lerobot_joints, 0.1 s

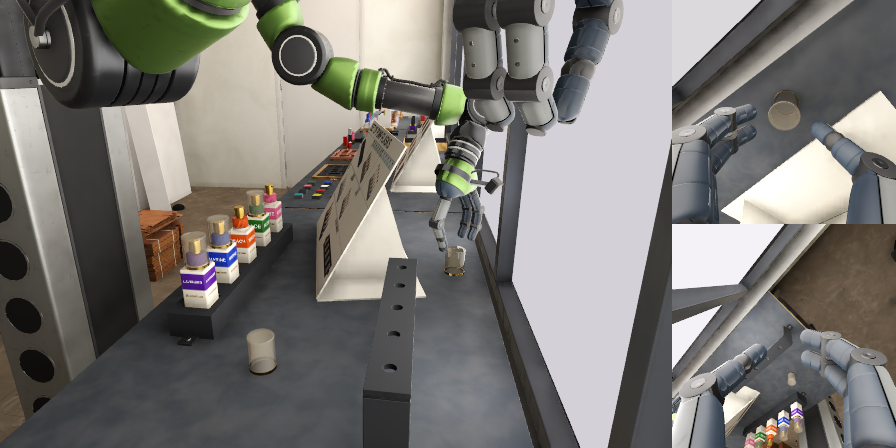R joints 27 22 106 42 -111 125, 549 -378 362, 0 0 -100, -64 -76 0, 33, tips 0 -26 145, 12 25 147, -12 25 146. L joints 2 23 56 27 -103 49, 553 192 74, 4 6 -100, -64 -76 -7, 55, tips 0 37 145, 12 -35 147, -12 -35 147. Torso joints 777. Base. Camera 484 -653 377, -18 93 -32, 98 18 -2
{"right_j1.pos": 26.8, "right_j2.pos": 22.2, "right_j3.pos": 105.7, "right_j4.pos": 42.2, "right_j5.pos": -110.5, "right_j6.pos": 124.9, "right_grip.pos": 27, "right_thumb_x.pos": 0.0, "right_thumb_y.pos": -26.0, "right_thumb_z.pos": 145.3, "right_index_x.pos": 11.5, "right_index_y.pos": 24.7, "right_index_z.pos": 146.8, "right_middle_x.pos": -11.5, "right_middle_y.pos": 24.5, "right_middle_z.pos": 146.4, "left_j1.pos": 1.5, "left_j2.pos": 22.5, "left_j3.pos": 56.2, "left_j4.pos": 26.7, "left_j5.pos": -102.9, "left_j6.pos": 48.9, "left_grip.pos": 43, "left_thumb_x.pos": 0.0, "left_thumb_y.pos": 36.5, "left_thumb_z.pos": 145.3, "left_index_x.pos": 11.5, "left_index_y.pos": -35.0, "left_index_z.pos": 146.6, "left_middle_x.pos": -11.5, "left_middle_y.pos": -35.2, "left_middle_z.pos": 146.7, "t1.pos": 777.0, "forward.pos": 0.0, "left.pos": 0.0, "turn_left.pos": 0.0}

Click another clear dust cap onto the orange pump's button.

{"right_j1.pos": 26.8, "right_j2.pos": 22.2, "right_j3.pos": 105.6, "right_j4.pos": 42.2, "right_j5.pos": -110.5, "right_j6.pos": 124.9, "right_grip.pos": 27, "right_thumb_x.pos": 0.0, "right_thumb_y.pos": -26.2, "right_thumb_z.pos": 145.3, "right_index_x.pos": 11.5, "right_index_y.pos": 25.4, "right_index_z.pos": 146.7, "right_middle_x.pos": -11.5, "right_middle_y.pos": 24.8, "right_middle_z.pos": 146.5, "left_j1.pos": 1.5, "left_j2.pos": 23.6, "left_j3.pos": 52.2, "left_j4.pos": 26.4, "left_j5.pos": -100.2, "left_j6.pos": 47.3, "left_grip.pos": 42, "left_thumb_x.pos": 0.0, "left_thumb_y.pos": 34.5, "left_thumb_z.pos": 145.3, "left_index_x.pos": 11.5, "left_index_y.pos": -33.2, "left_index_z.pos": 146.6, "left_middle_x.pos": -11.5, "left_middle_y.pos": -33.4, "left_middle_z.pos": 146.7, "t1.pos": 776.9, "forward.pos": 0.2, "left.pos": -0.2, "turn_left.pos": 0.0}
